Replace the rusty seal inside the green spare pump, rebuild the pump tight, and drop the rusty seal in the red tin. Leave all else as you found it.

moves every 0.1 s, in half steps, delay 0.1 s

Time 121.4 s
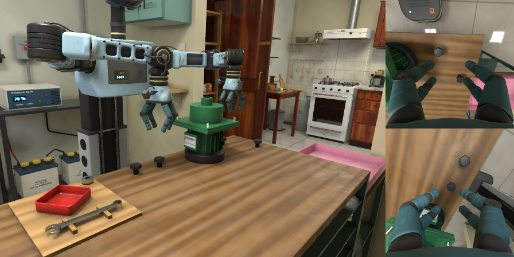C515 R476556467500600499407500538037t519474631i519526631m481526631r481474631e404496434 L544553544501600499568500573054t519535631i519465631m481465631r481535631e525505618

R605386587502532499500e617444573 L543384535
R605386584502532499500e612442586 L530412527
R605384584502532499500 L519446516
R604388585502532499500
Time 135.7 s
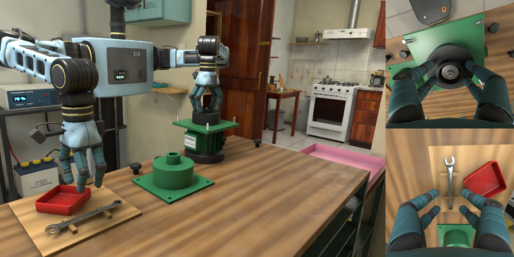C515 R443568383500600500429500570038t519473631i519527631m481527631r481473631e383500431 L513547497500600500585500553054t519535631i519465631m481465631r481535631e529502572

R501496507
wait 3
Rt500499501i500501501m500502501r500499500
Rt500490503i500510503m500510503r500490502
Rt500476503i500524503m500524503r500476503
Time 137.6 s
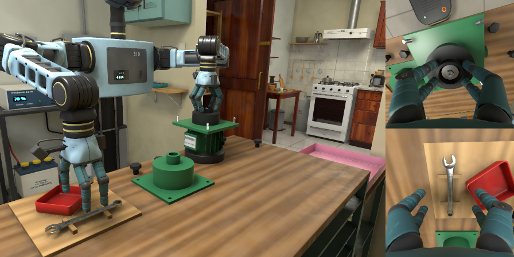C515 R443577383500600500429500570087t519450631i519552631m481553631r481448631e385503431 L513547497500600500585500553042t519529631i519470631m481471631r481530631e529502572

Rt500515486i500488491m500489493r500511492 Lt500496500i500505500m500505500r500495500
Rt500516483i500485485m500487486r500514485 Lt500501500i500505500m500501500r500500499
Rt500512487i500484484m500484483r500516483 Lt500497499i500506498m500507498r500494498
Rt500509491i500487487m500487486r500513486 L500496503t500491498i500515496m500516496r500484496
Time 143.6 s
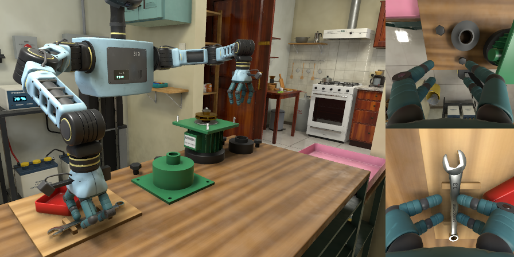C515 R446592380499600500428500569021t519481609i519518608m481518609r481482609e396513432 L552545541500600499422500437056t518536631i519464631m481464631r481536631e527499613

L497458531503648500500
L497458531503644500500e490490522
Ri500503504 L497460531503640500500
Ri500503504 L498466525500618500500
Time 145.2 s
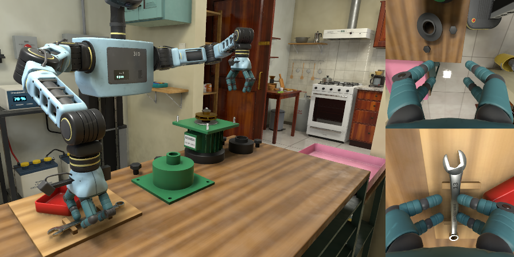C515 R446592380499600500428500569021t519481609i519519609m481519609r481482609e396513432 L552534551500600500425500566056t518536631i519464631m481464631r481536631e524498619

Rm500501501
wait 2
Lt500502500i500498500m500499500r500502500
Lt500509502i500491502m500491502r500509502
Lt500520502i500480502m500481502r500520502
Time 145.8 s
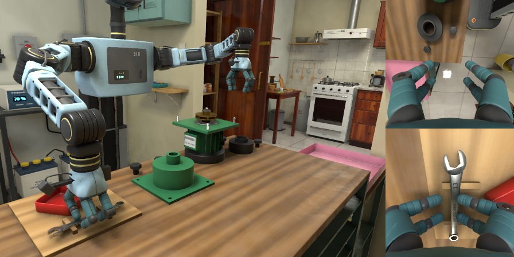C515 R446592380499600500428500569021t519481609i519519609m481519609r481482609e396513432 L552534550500600500425500566056t518536631i519464631m481464631r481536631e524498618

Lt500525500i500474500m500474500r500526500
Lt500521498i500477499m500477499r500523499
Lm500485498
hold
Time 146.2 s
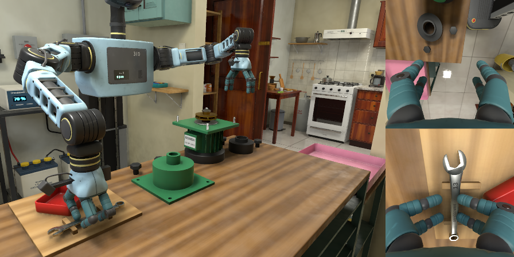C515 R446592380499600500428500569021t519481609i519519609m481519609r481482609e396513432 L552534550500600500425500566104t518561633i519441632m481441633r481559633e524498618

Li500498499m500498499
hold
R498508501
R498502501
R495500504
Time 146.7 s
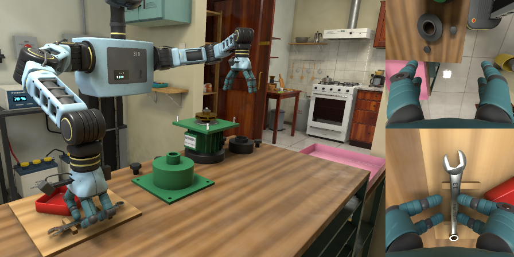C515 R446592380499600500428500569021t519481609i519519609m481519609r481482609e396513432 L552534550500600500425500566112t518565631i519434631m481434631r481566632e524498618

R492500506 L499498498
R488502510
R485500513i500501501
R483498514i500498497m500499499
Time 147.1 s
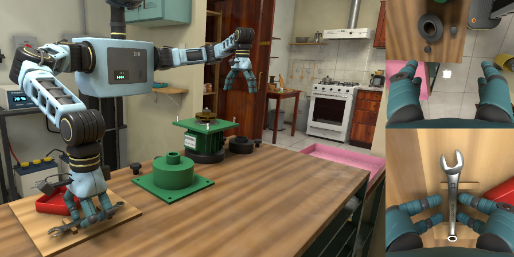C515 R445593380499600500428500569024t519481609i519522613m481520610r481482609e394512432 L552534550500600500425500566112t518565631i519434631m481434631r481566632e524498619

R488498513i500497497
R492498506i500497497
R500498500
R505500496
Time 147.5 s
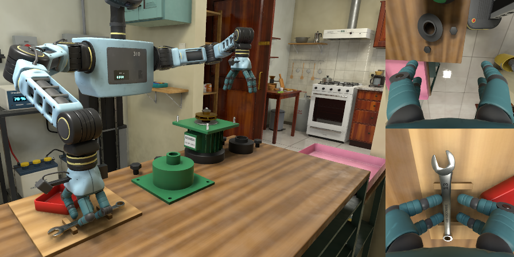C515 R444592382499600500428500569022t519481609i519519610m481519609r481482609e391511431 L552534550500600500425500566112t518565631i519434631m481434631r481566632e524498619

R506504495
R506506495 L498500501
R505506496
R503504497
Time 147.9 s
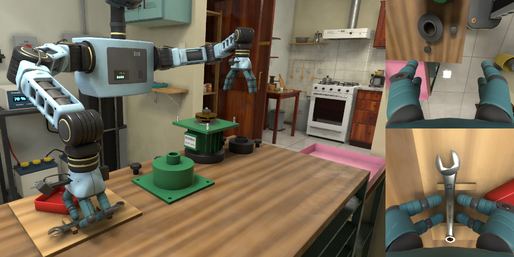C515 R445593381499600500428500569021t519481609i519519609m481519609r481482609e393512431 L552534550500600500425500566112t518565631i519434631m481434631r481566632e524498619

R503504497
R503502497
hold
hold
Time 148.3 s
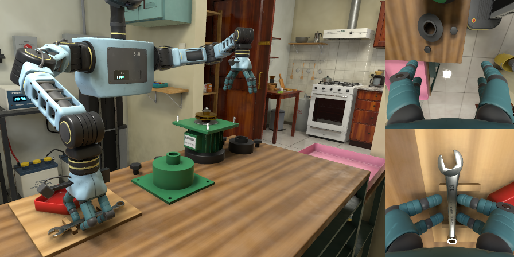C515 R445594380499600500428500569021t519481609i519519609m481519609r481482609e394513432 L552534550500600500425500566112t518565631i519434631m481434631r481566632e524498619

hold
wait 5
Rt500505500i500495500m500495500r500505500
R498498501500498500500
Ri500495500m500495500r500505500
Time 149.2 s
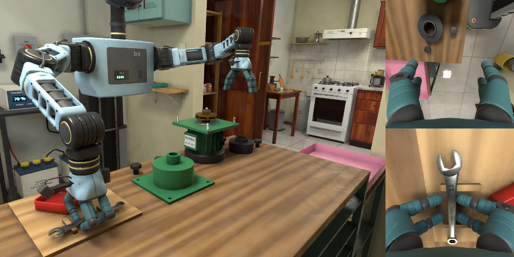C515 R446594380499600500428500569018t519483609i519517609m481517609r481483609e395513432 L552534550500600500425500566112t518565631i519434631m481434631r481566632e524498619

R498500501500500500500t500505500i500495500m500495500r500505500
Rt500500501i500499500m500495500r500505500
Rt500502499i500496497m500497498r500503498
Rt500506495i500489492m500490492r500509493
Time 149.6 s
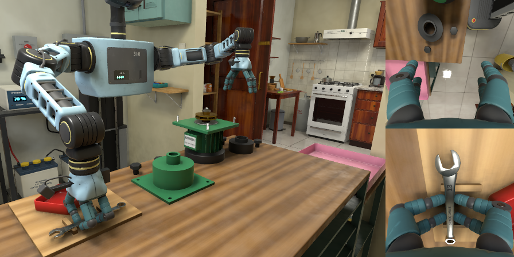C515 R446594380499600500427500569012t519486610i519514610m481513610r481487610e395513432 L552534550500600500425500566112t518565631i519434631m481434631r481566632e524498619

Rt500511491i500483486m500484486r500516486
Rt500512490i500482484m500483484r500517484
R497496503i500483486m500484486r500516486
R497486503t500510492
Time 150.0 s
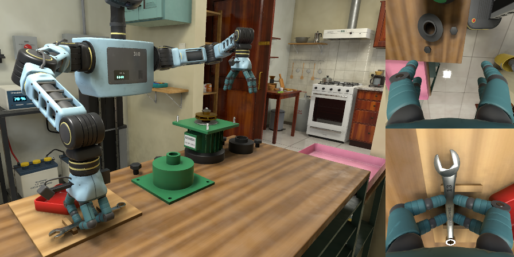C515 R446594380499600500428500569008t519488607i519512608m481512608r481489608e395513432 L552534550500600500425500566112t518565631i519434631m481434631r481566632e524498619

R497474503t500510493m500484486
R498458501
R498446501
R497446503
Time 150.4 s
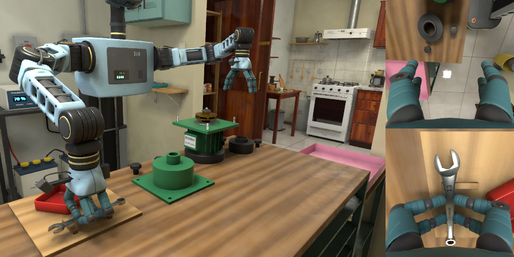C515 R445590380499600500428500569008t519488607i519512608m481512608r481489607e394512432 L552534550500600500425500566112t518565631i519434631m481434631r481566632e524498619

R500454503
R497470503
hold
hold
